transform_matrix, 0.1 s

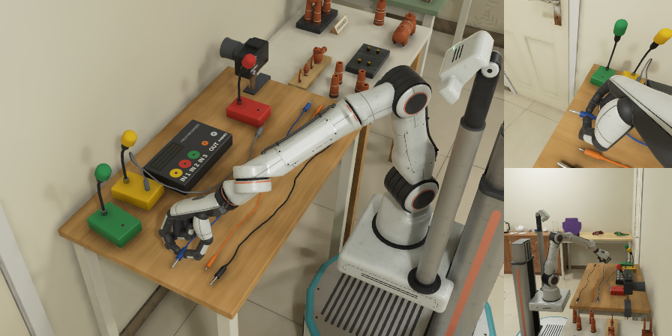R 490 505 35, 0 42 -91, 100 1 1, 1, tips 25 50 154, 26 80 157, 9 64 89, -14 60 80, -31 59 72. Base. Camera -146 1281 1266, 35 -64 -69, -88 -48 0
matrix: -0.016 1.000 0.000 0.490 0.907 0.014 0.422 0.505 0.422 0.006 -0.907 0.035; gripper: 0.001; thumb: 0.025 0.050 0.154; index: 0.026 0.080 0.157; middle: 0.009 0.064 0.089; ring: -0.014 0.060 0.080; little: -0.031 0.059 0.072
base: 0.000 0.000 0.000

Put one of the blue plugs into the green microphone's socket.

matrix: -0.103 0.994 0.029 0.489 0.932 0.087 0.352 0.516 0.348 0.064 -0.935 0.052; gripper: 0.000; thumb: 0.026 0.055 0.152; index: 0.027 0.074 0.154; middle: 0.009 0.063 0.089; ring: -0.015 0.061 0.079; little: -0.030 0.059 0.072
